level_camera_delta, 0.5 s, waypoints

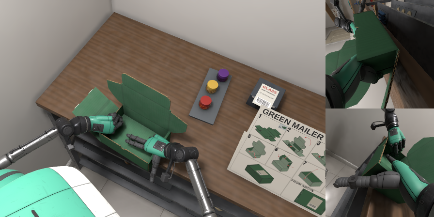R 3 1122 469, -15 98 15, -85 -20 49, 96, tips 103 -13 79, 27 146 94, 4 156 100, -9 34 85, -16 36 76. L -132 1081 606, 38 49 78, -90 1 43, 0, tips 12 -39 124, 25 -49 125, 7 -51 124, -10 -43 56, -22 -41 51. Base. Camera 1124, 4 85 52, 100 -5 0

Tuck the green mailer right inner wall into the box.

R501524501498509506500t501501499i500500500m500501499r501491491l500494495 L498511502502500500500t507471487i494516493m498511494r500500500l500500500 B500500500
